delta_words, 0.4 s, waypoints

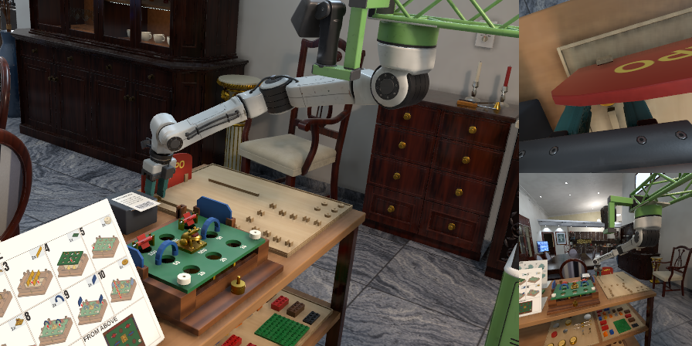R -268 694 1621, -13 98 11, 61 0 79, 39. Base. Camera 720, 3 35 94, 100 -8 0

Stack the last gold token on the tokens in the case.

R down 1 tipaway 0 close 23 B500500500
